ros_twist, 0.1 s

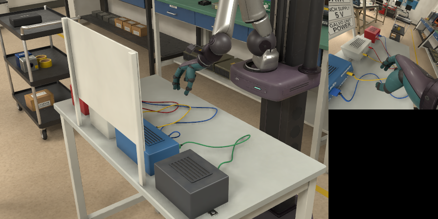R 433 -32 170, 35 -2 -93, 0 -100 2, 45, tips 15 16 125, 24 77 126, 6 77 125, -10 41 66, -21 39 60. Base. Camera 1279 1185 825, -48 -76 -45, -83 55 -5

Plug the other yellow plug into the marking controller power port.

twist: {linear: {x: -0.016, y: 0.001, z: 0.013}, angular: {x: 0.00, y: 0.00, z: 0.00}}
gripper: {position: 0.045}
thumb: {thumb_x: 0.000, thumb_y: 0.000, thumb_z: 0.000}
index: {index_x: 0.000, index_y: 0.000, index_z: 0.000}
middle: {middle_x: 0.000, middle_y: 0.000, middle_z: 0.000}
ring: {ring_x: 0.000, ring_y: 0.000, ring_z: 0.000}
little: {little_x: 0.000, little_y: 0.000, little_z: 0.000}
cmd_vel: {linear: {x: 0.000, y: 0.000}, angular: {z: 0.00}}
